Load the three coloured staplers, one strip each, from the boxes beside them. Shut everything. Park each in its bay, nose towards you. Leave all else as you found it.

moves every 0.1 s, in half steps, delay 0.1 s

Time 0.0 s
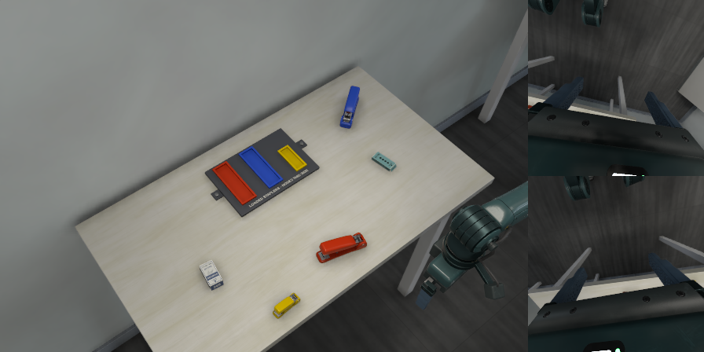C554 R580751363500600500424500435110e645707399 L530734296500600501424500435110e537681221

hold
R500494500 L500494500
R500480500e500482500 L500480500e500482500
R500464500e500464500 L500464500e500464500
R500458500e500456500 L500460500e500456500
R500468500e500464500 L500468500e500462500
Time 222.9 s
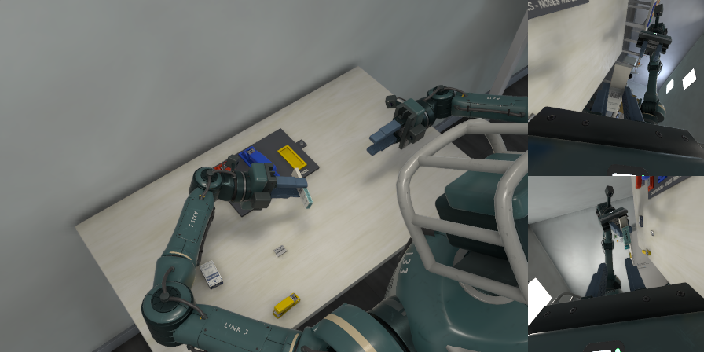C554 R549742439420500440500600500032e659721443 L516748426593522528522403505024e455724336

R431514449e459516519 L518480526511468468500
R444512459 L510486517507480480500
R461510469 L507492510504490488500
R476504482 L504496505502494494500
R487502491 L503498500501498498500
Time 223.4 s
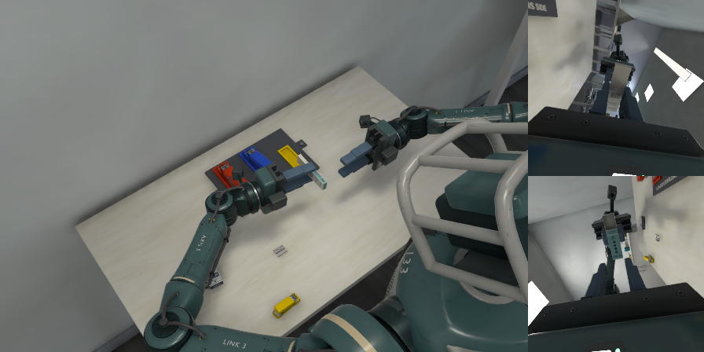C554 R535745428419500441500600500032e651725447 L520745431588500548500400500024e456732332

hold
hold
R500500500
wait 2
R485500489
R473500480500498500500
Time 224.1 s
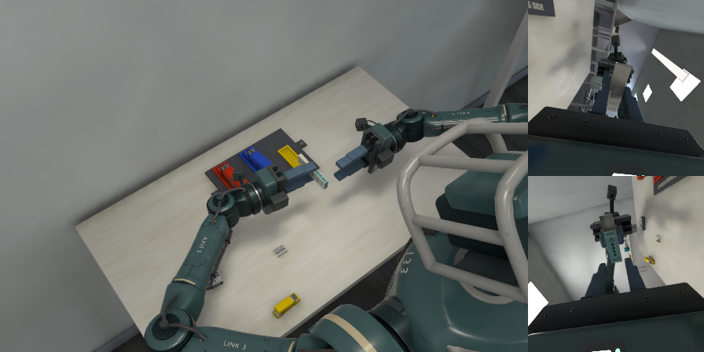C554 R533745427419500441500600500032e650725447 L520744431587500549500400500024e456732332

R466500475
R469500478
R471500479
R474500481
R484500488
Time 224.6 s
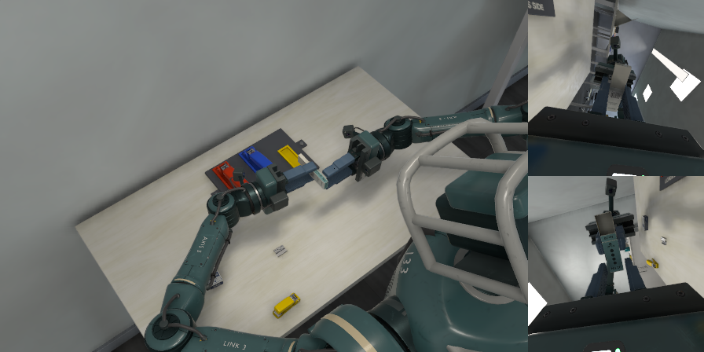C554 R525745421420500440500600500032e643728449 L520744431587500549500400500024e456732332

hold
hold
R500500500500500500491
hold
hold
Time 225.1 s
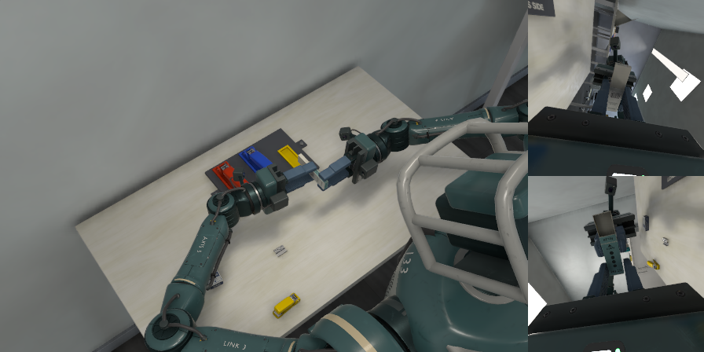C554 R524745420420500440500600500024e642728450 L520744431587500549500400500024e456732332

L500500500
hold
hold
L500500500500500500508
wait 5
R518502513502496497500 L487500491
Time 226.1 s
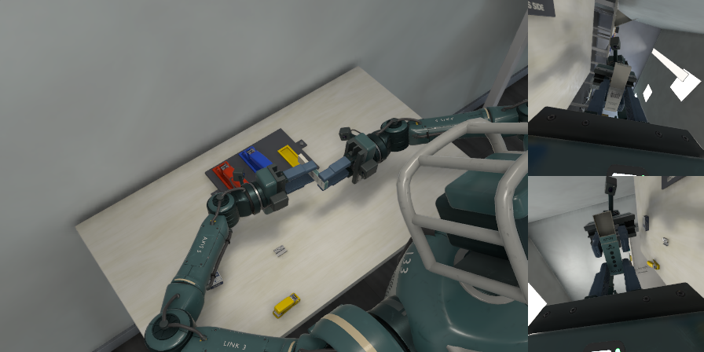C554 R524745420420500440500600500024e642728450 L520744431587500549500400500032e456732332

R532504524505492494500 L473500480
R533510522511484485500 L459502468502500504500
R525516511515474479500 L456506463503502510482
R516516505519470477500 L460510463505504521500
R513516502521470478500e463458517 L469514468508506530500
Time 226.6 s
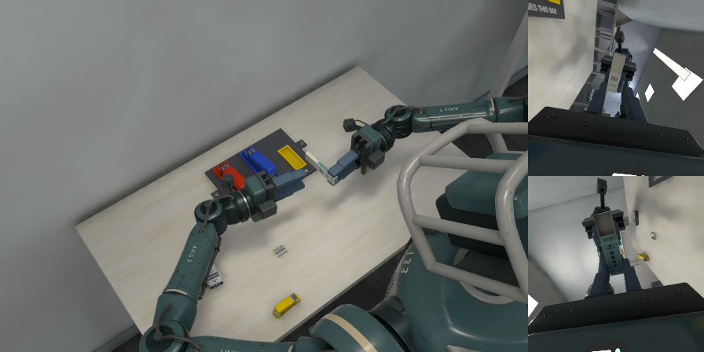C554 R531747424430514430511599509024e641720452 L511745424588504548505400499023e453729324

R516520502526464474500 L482512474508504530500
R518526503531458471500 L487512481507504528500
R515522503529462474500 L489512485507504528500
R510518503524470481500 L487516483508506530500
R512518501529466484500 L487518478509510539500
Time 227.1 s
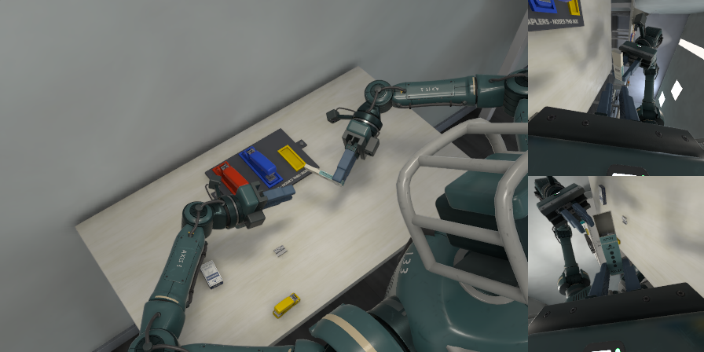C554 R535752425461545420524589538024e627710455 L507749418586524546531405491014e451722319

R514522501536458482500 L483522473510512547500
R513522502537458483500 L481520471509514549500
R512522504534464488500 L482520474508514543500
R512520504531466491500e456468495 L487514481506512532500
R512518504531464491500e460466493 L490510483504510525500
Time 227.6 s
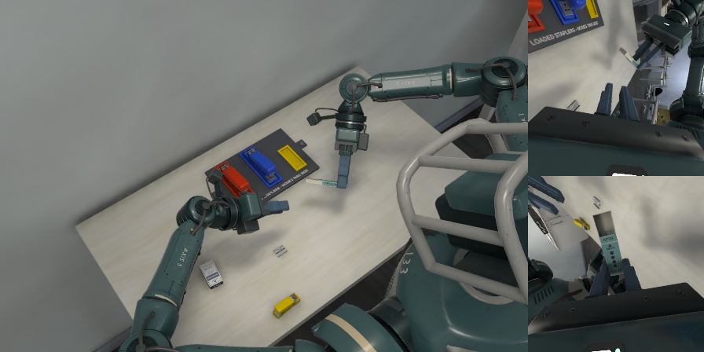C554 R538758426494571430516570569024e613702455 L503753412575552540563425479014e450714316

R513520502538460493500e454466491 L487512481504512528500
R513524502541456495500e458466489 L484514478505516534500
R510520503536462499500 L480518473504522542500
R508516503529468501500 L478520469503526547500e500462503
R510518503532464504500 L480518473502524541500
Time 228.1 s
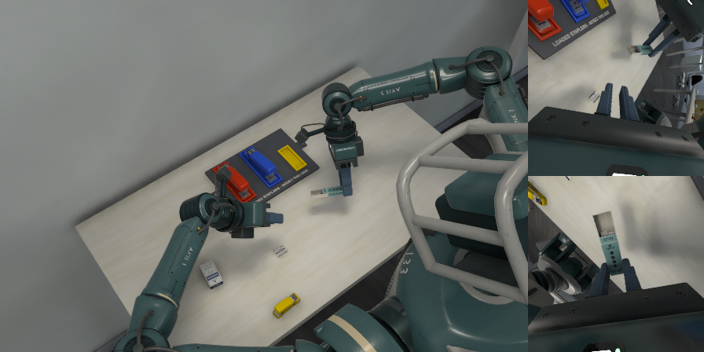C554 R541763427518589458491544589024e604694453 L499757406561572532579449466014e450707315

R510522503538456506500 L484514478501522533500
R509522501537456507500 L486510482499518524500
R509520501531462508500 L487508483499516522500
R509518501529466508500 L484512478497520528500
R506520502526468509500 L480514473497528535500
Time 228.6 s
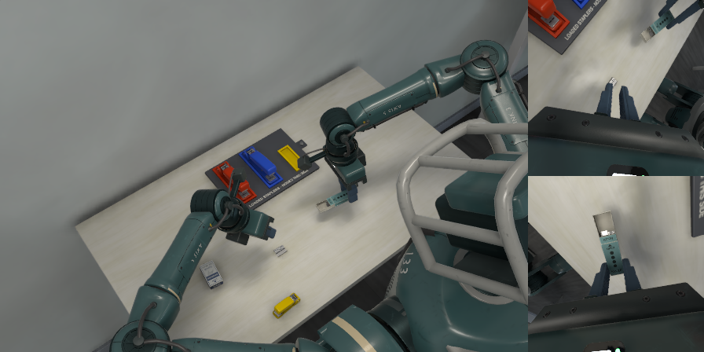C554 R544769428521598494456515589024e601689451 L495760400544587523582471451014e450703316

R506528502521474508500 L478514469494532538500
R504534501515482506500 L477514471492532539500
R503534500 L481512476492526531500
R500528500503498500500 L484508481493520522500
R502518504 L487508483493520520500
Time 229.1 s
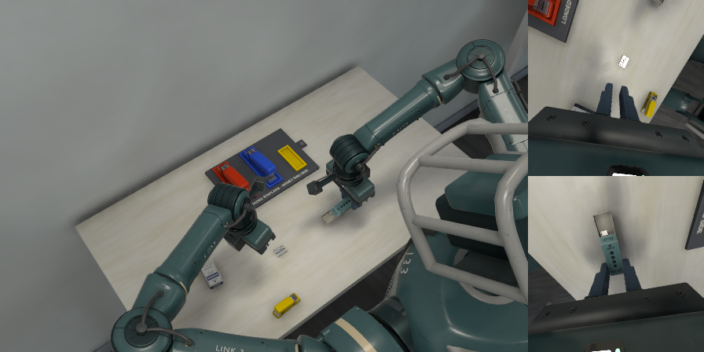C554 R545776428515598511441500581024e599690450 L490764393520598509573492432014e451698320

R508510506 L487510483492520521500
R513504509 L492512487492522521500e507484525
R516502509e513494502 L500516493492522521500
R516500512 L509518501494514515500
R515500511499500502500 L517518510497506508500
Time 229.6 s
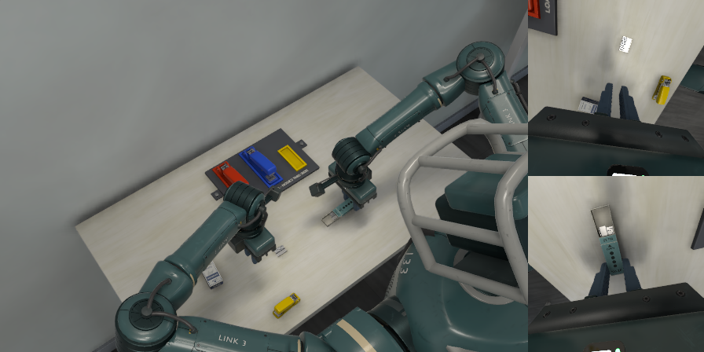C554 R548778430515598511441500581024e601690451 L488767390502600500560499420014e452695327

R510504507495500506500 L524516515500502503500
R505508504492500511500 L524514518
R502510501489500515500 L524514518
R502510501489500515500 L524514518
R502510501488500516500 L523514517
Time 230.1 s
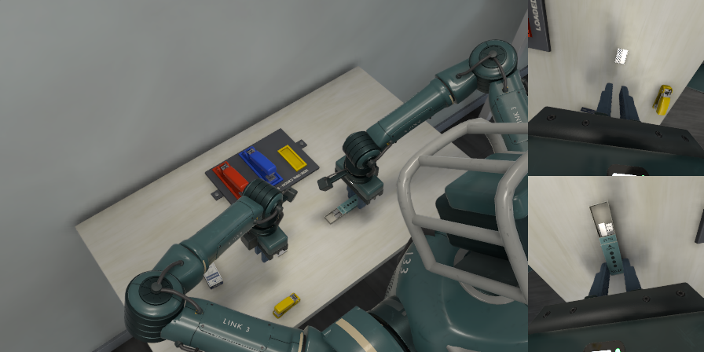C554 R550780431507600505441500581024e610693453 L494771394500600500559500419014e454697335

R502508501489500515500 L519512514
R500504500493500510500 L513508509
L506504505
hold
hold
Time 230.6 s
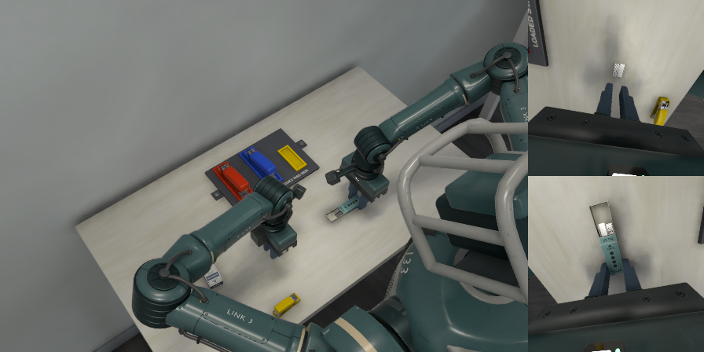C554 R550781431498600499442500581024e616695454 L498774397500600500559500419014e455698338

L500500500
hold
hold
R500502500500500500508
hold
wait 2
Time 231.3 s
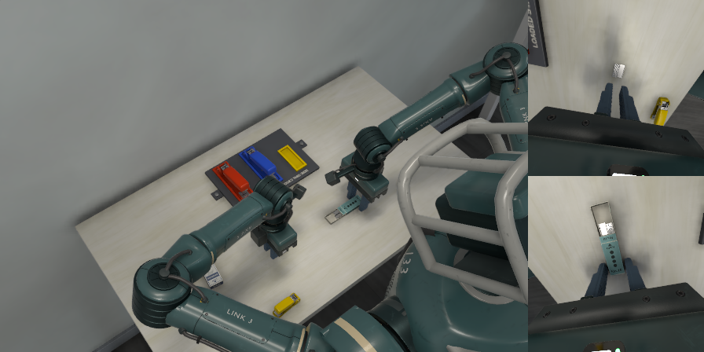C554 R550781431498600499442500581032e615695454 L498774397500600500559500419014e455698338

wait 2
R500474500 L501516496
R506450505 L500530493
R534440525 L504532495
R566448548e591478490 L508524503
R588462562e613490484 L516512512
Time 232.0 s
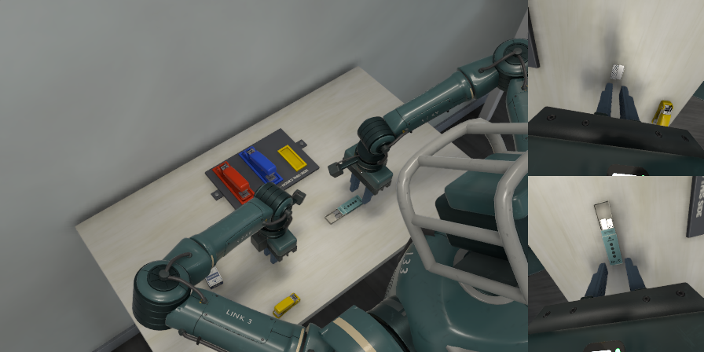C554 R554772434498600499441500581032e627690453 L498779396500600500559500419014e455701339

R596474568e618506477 L518504513
R600480570e616516471
R598482569 L502500501500500500497
R584484559 L497500498500500500496
R563488546
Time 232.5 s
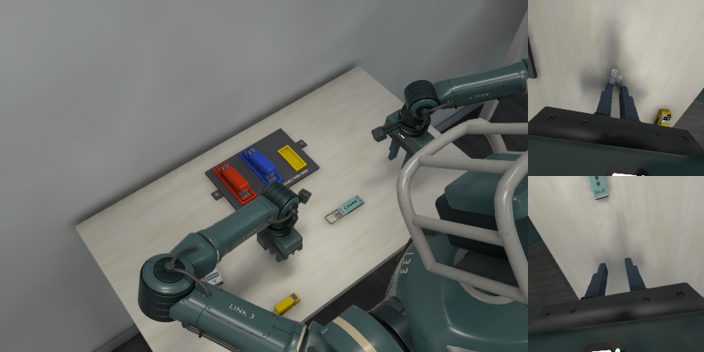C554 R579765452498600499441500581032e655694445 L501780398500600500559500419010e456701342

R536492526 L498500499500500500497
L500500500
hold
hold
hold
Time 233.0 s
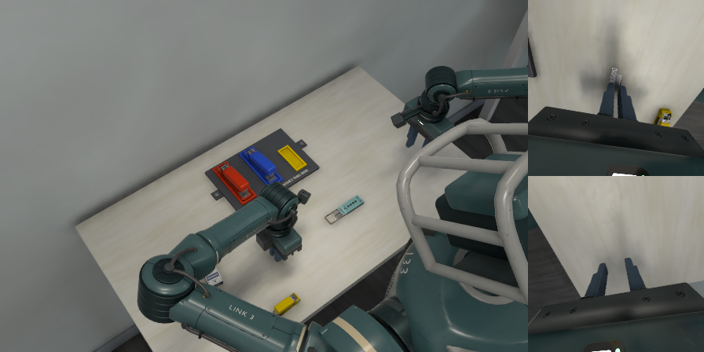C554 R585764457498600499441500581032e659696443 L500780398500600500559500419008e456701342

hold
L503478502
L511460508
L541466532e524478542
L570486556
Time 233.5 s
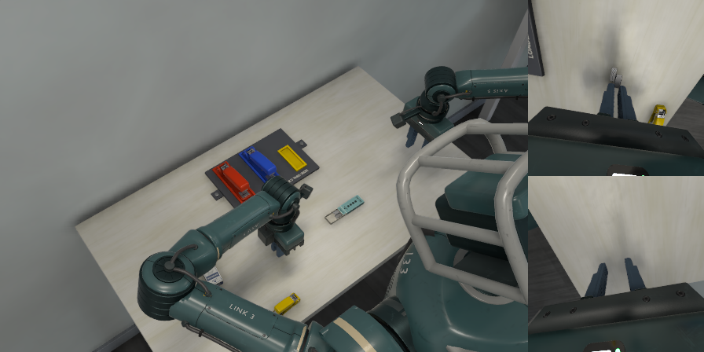C554 R585764456498600499441500581032e659696443 L504774400500600500559500419008e458698345

L588498569
L588502569
R500500500 L573504556
L550504539
L529502524
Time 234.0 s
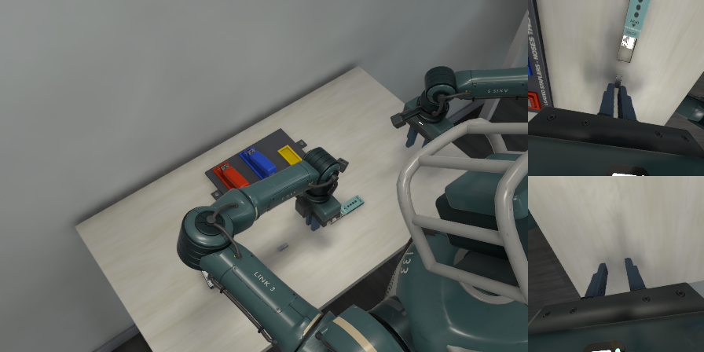C554 R585764457498600499441500581032e659696443 L524774416500600499559499419008e472700365

L515500513
L506500505
hold
hold
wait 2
L502500501493500512500
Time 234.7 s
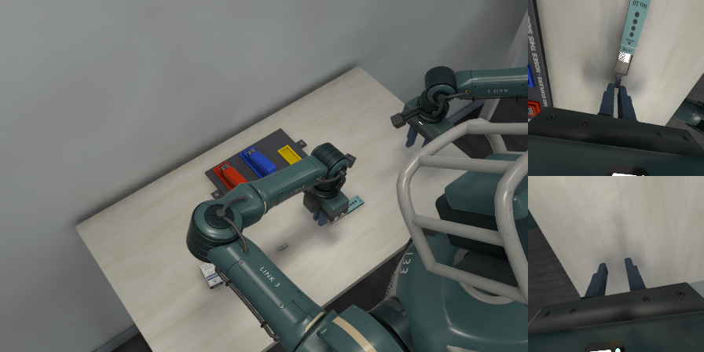C554 R585764457498600499441500581032e659696443 L526774417500600500559500419008e474700367

L505500504485500524500
L508500506479500529500
L506500505479500529500
L506498505479500529500
L508496503480500530500
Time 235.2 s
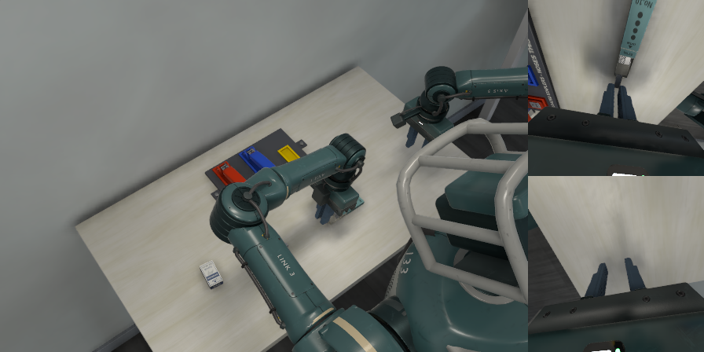C554 R585764457498600499441500581032e659696443 L528775418480597485559500419008e489699378

L508496503480500530500
L506498505483500527500
L506506505491500513500
L508512503502500497500
L508512506509500487500
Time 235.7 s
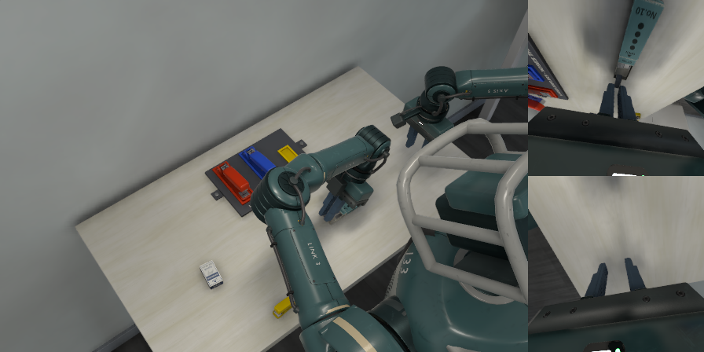C554 R585764457498600499441500581032e659696443 L530775419462588472559500419008e501701383

L510508507511500485500
L510506507507500490500
L508504506504500495500
hold
L502500501501500498506
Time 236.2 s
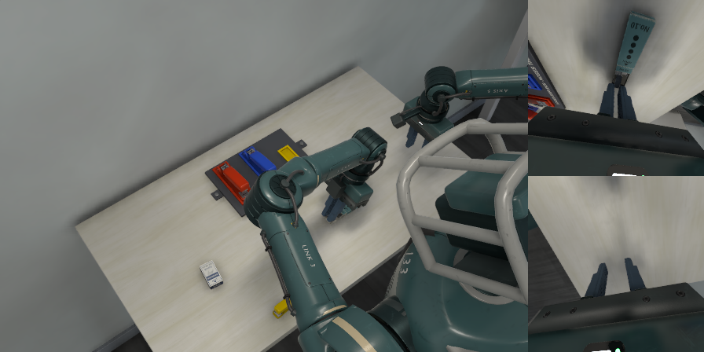C554 R585764457498600499441500581032e659696443 L532777421469593478559500419008e499701382

hold
hold
hold
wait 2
L495488496502502497516
L489476492506502492500
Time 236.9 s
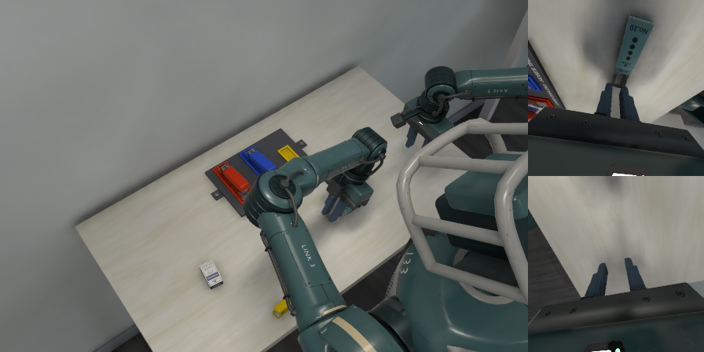C554 R585764457498600499441500581032e659696443 L532777421470593478559500419016e497701382

R500500500 L485476489512500484500e450474473
L488486489515498476500
L491492491517500473500
L490494493517500473500
L492494494515500476500
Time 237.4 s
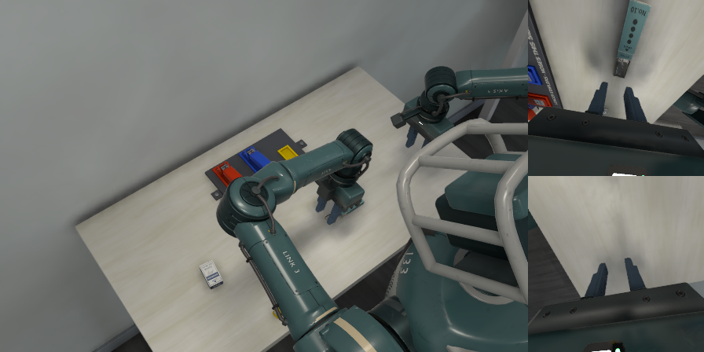C554 R585764457498600499441500581032e659696443 L529772418487599491558500419030e482697373

L495494494514500481500
L496496495509500487500
L497498498506500492500
hold
hold
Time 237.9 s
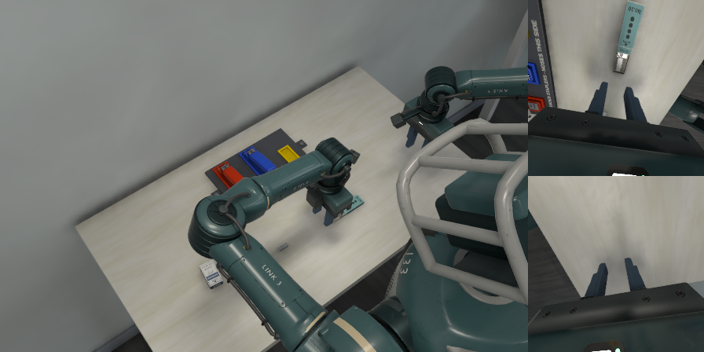C554 R585764457498600499441500581032e659696443 L527771417500600500558500419030e475698367

hold
L496480499505500494470
L488458496511500485500
L475434494520500470500
R495500496 L466418492530500455500
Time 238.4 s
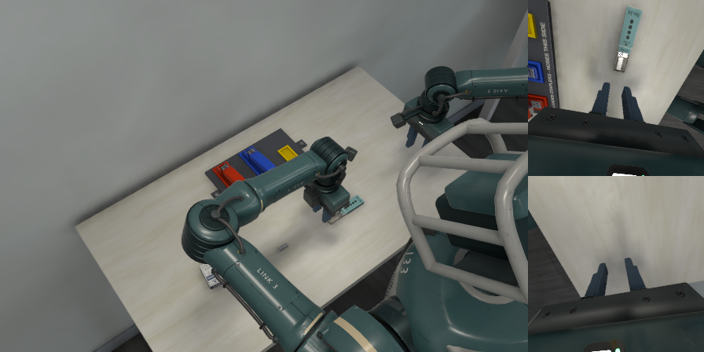C554 R585764457498600499441500581032e659696443 L526765417507600505558500419014e467696359

R473504480 L457404491537500446500
R444510461 L458400489539500444500
R420516444501500498500e415472535 L461414492533500452500
R404520432e387468536 L469434495524500463500
R394520425 L484464498513500479500
